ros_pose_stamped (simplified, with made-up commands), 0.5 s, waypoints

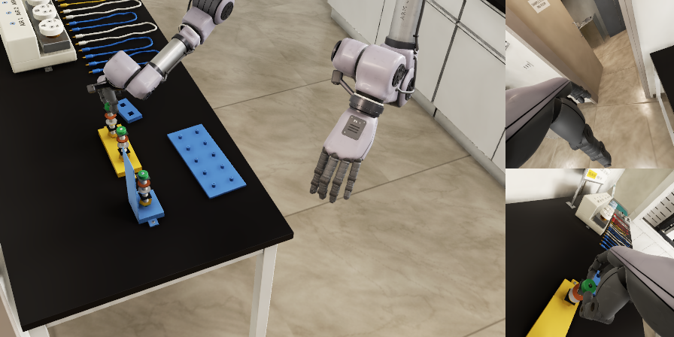R 351 -452 125, 2 1 -100, -50 -87 -2, 11, tips 15 27 108, 22 61 109, 5 46 62, -12 43 56, -28 41 50. L 494 296 420, 0 0 -100, -100 0 0, 96, tips 15 12 123, 26 -105 124, 5 -106 125, -16 -106 122, -40 -102 103. Base. Camera 1338 602 1285, -62 -36 -70, -55 84 5
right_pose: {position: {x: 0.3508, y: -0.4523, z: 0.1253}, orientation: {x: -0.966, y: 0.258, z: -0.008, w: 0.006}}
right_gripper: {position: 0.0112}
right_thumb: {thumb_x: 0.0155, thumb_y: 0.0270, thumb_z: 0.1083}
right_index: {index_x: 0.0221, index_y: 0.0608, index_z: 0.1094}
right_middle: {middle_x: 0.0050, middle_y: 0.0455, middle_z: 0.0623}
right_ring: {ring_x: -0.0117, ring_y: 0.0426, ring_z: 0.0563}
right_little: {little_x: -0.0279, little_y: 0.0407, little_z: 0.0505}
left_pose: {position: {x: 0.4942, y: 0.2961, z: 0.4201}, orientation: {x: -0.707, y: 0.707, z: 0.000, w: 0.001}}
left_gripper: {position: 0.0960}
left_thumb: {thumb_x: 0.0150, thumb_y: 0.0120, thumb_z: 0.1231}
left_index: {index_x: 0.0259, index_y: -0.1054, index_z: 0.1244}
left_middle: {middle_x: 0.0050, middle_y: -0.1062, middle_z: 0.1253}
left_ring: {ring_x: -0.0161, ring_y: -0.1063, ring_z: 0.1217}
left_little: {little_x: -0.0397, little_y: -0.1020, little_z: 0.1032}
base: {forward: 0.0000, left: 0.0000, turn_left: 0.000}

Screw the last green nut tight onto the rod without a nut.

right_pose: {position: {x: 0.3499, y: -0.4522, z: 0.1265}, orientation: {x: -0.953, y: 0.304, z: -0.002, w: 0.003}}
right_gripper: {position: 0.0139}
right_thumb: {thumb_x: 0.0150, thumb_y: 0.0247, thumb_z: 0.1085}
right_index: {index_x: 0.0222, index_y: 0.0630, index_z: 0.1101}
right_middle: {middle_x: 0.0050, middle_y: 0.0455, middle_z: 0.0622}
right_ring: {ring_x: -0.0115, ring_y: 0.0417, ring_z: 0.0569}
right_little: {little_x: -0.0277, little_y: 0.0407, little_z: 0.0504}
left_pose: {position: {x: 0.4943, y: 0.2962, z: 0.4201}, orientation: {x: -0.707, y: 0.707, z: 0.000, w: 0.000}}
base: {forward: 0.0001, left: 0.0000, turn_left: 0.000}
